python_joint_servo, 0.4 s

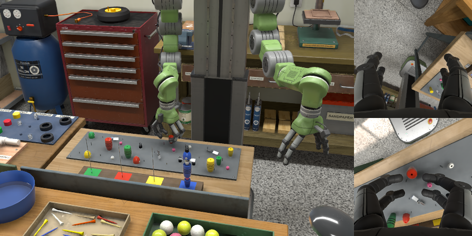R joints -11 -32 40 96 133 130 77, 350 -144 33, 0 0 -100, 38 92 0, 35, tips 18 -26 130, 18 25 130, -18 25 131, -18 -25 131. L joints 20 5 63 40 127 138 -130, 538 366 162, 0 0 -100, 53 -85 -1, 126, tips 18 74 147, 18 -74 147, -18 -74 147, -18 74 147. Torso joints 825. Base. Camera 1589 222 871, -84 -22 -50, -24 97 -2
right.servo_j([-0.198, -0.566, 0.696, 1.674, 2.324, 2.262, 1.342])
right.gripper.move(0.035)
right.move_thumb(0.018, -0.026, 0.130)
right.move_index(0.018, 0.025, 0.130)
right.move_middle(-0.018, 0.025, 0.131)
right.move_ring(-0.018, -0.025, 0.131)
left.servo_j([0.350, 0.090, 1.093, 0.697, 2.224, 2.402, -2.273])
left.gripper.move(0.126)
left.move_thumb(0.018, 0.074, 0.147)
left.move_index(0.018, -0.074, 0.147)
left.move_middle(-0.018, -0.074, 0.147)
left.move_ring(-0.018, 0.074, 0.147)
torso.move(0.825)
base.move(0.000, 0.000, 0.000)

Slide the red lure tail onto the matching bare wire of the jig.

right.servo_j([-0.197, -0.560, 0.663, 1.673, 2.353, 2.216, 1.371])
right.move_middle(-0.018, 0.026, 0.131)
